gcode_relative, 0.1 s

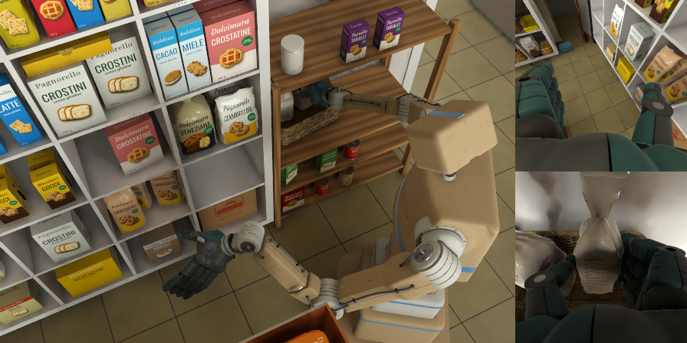R 497 -813 174, 58 -67 -48, -76 -65 -1, 70, tips 0 -53 180, 43 43 184, 14 43 184, -14 43 184, -43 43 184. L 773 260 480, 82 15 -56, 18 -98 0, 156, tips 0 97 180, 43 -93 183, 14 -93 183, -14 -93 183, -43 -93 183. Camera 379 852 1925, 12 -55 -83, -99 -17 -4

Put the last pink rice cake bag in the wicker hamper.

T1 G91 G1 X0.0 Y0.5 Z0.9 A0.0 B0.0 C0.0 S55.2
T2 G91 G1 X0.0 Y-0.1 Z0.0
